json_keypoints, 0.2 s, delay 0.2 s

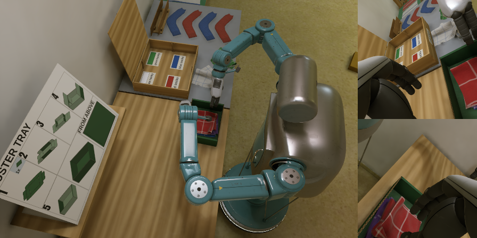R 379 -180 160, 0 0 -100, 4 100 0, 31, tips 15 24 124, 21 70 125, 4 70 125. L 491 -13 219, 0 0 -100, -40 92 0, 63, tips 15 -8 124, 21 -85 125, 4 -86 126. Base. Camera 360 612 1256, 13 -50 -85, -97 -25 0
{"right": {"points": [379.3, -179.6, 279.6, 377.9, -205.6, 159.6, 379.7, -154.5, 159.5], "thumb": [14.9, 23.9, 124.3], "index": [21.2, 69.8, 125.1], "middle": [4.0, 70.2, 125.1]}, "left": {"points": [491.2, -12.9, 339.4, 474.4, 24.8, 219.4, 507.3, -51.0, 219.4], "thumb": [15.1, -7.9, 124.3], "index": [21.1, -85.1, 125.4], "middle": [4.0, -85.8, 125.7]}, "base": [0.0, 0.0, 0.000]}

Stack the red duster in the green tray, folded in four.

{"right": {"points": [381.3, -183.6, 288.9, 379.2, -209.1, 169.0, 382.4, -158.5, 168.8], "thumb": [15.0, 23.8, 124.3], "index": [21.2, 69.8, 125.0], "middle": [4.0, 70.2, 125.0]}, "left": {"points": [493.8, 46.7, 342.2, 471.4, 82.1, 222.4, 515.1, 12.1, 221.9], "thumb": [15.3, -7.7, 124.2], "index": [21.1, -84.7, 125.4], "middle": [4.1, -86.1, 125.7]}}
